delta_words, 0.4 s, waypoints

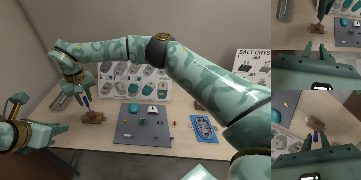R -215 377 333, 0 100 -1, -75 -1 -66, 28. L -254 360 200, 14 79 59, 97 0 -23, 27. Base. Head -30 43. Camera 1314, 0 68 73, 100 0 0

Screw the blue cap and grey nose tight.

R away 1 close 4 B500500500 E501500
